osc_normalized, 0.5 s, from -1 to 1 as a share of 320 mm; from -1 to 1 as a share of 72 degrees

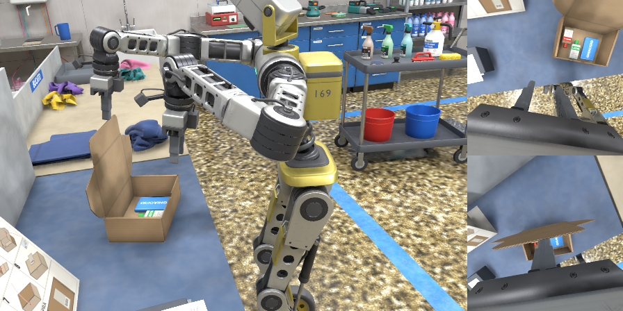R 540 95 329, 17 -2 -99, -7 -100 0, 0. L 320 301 294, 15 -5 -99, -12 -99 4, 41. Base. Camera 164 1201 703, 2 -91 -42, -100 0 -5

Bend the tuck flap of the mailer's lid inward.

[-0.027, 0.004, -0.044, 0.000, 0.000, 0.000, 1.00, 0.289, 0.059, -0.064, -0.145, -0.135, -0.456, 0.26, 0.000, 0.000, 0.000]
